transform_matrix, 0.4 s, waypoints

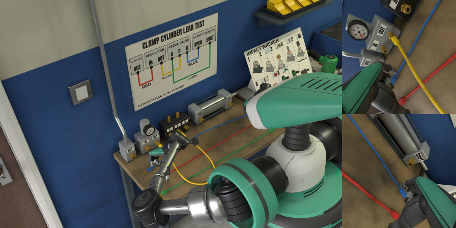R 527 -392 24, -13 -26 -96, 99 1 -14, 71, tips 15 -12 123, 15 104 124, 6 43 74, -10 40 66, -21 39 59. L 529 166 21, -12 37 -92, -99 0 13, 71, tips 16 12 123, 15 -105 123, 6 -43 74, -10 -40 66, -21 -39 60. Base. Camera -374 671 1139, 66 -43 -62, -58 -81 -6
right matrix: -0.040 0.991 -0.130 0.527 0.966 0.005 -0.257 -0.392 -0.254 -0.136 -0.958 0.024; gripper: 0.071; thumb: 0.015 -0.012 0.123; index: 0.015 0.104 0.124; middle: 0.006 0.043 0.074; ring: -0.010 0.040 0.066; little: -0.021 0.039 0.059
left matrix: -0.054 -0.991 -0.124 0.529 -0.929 0.004 0.370 0.166 -0.366 0.135 -0.921 0.021; gripper: 0.071; thumb: 0.016 0.012 0.123; index: 0.015 -0.105 0.123; middle: 0.006 -0.043 0.074; ring: -0.010 -0.040 0.066; little: -0.021 -0.039 0.060
base: 0.000 0.000 0.000

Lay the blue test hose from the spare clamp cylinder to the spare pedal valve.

right matrix: -0.042 0.991 -0.128 0.535 0.967 0.008 -0.254 -0.392 -0.251 -0.134 -0.959 0.047; index: 0.015 0.106 0.124; middle: 0.007 0.044 0.073; little: -0.021 0.040 0.059
left matrix: -0.054 -0.991 -0.125 0.536 -0.929 0.003 0.370 0.166 -0.366 0.136 -0.921 0.044; thumb: 0.015 0.012 0.123; middle: 0.007 -0.044 0.074; ring: -0.010 -0.040 0.065; little: -0.021 -0.039 0.059
